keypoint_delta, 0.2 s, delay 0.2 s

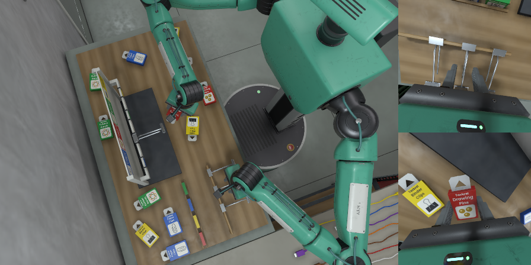R -83 1098 360, -30 95 3, -86 -29 41, 51. L 123 1088 62, -16 98 -6, -35 0 94, 34. Base. Camera 2051, 1 97 24, 100 -1 0

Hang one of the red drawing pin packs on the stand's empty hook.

R544504483395454439439445476 L500500500 B500500500
